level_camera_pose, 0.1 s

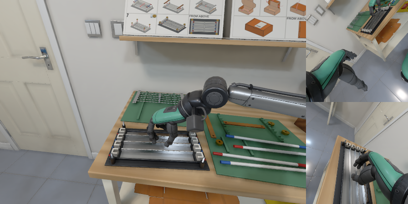R 34 306 293, -2 100 2, -90 -3 44, 24, tips 15 28 124, 24 66 125, 6 66 125, -10 40 66, -22 39 60. L -403 187 47, 0 100 0, -42 -1 -91, 96, tips 15 12 123, 21 -106 124, 4 -106 125, -13 -107 122, -28 -104 102. Base. Head -6 14. Camera 1198, 1 49 87, 100 -3 0
R509577323498600502410497544024t500500500i500500500m500500500r500500500l500500500 L399547262500600500458499409096t500500500i500500500m500500500r500500500l500500500 B500500500 E500500

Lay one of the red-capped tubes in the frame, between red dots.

R523577324498600501418498558024i500499500r500499499l500499499 L399547262499600500458499409096
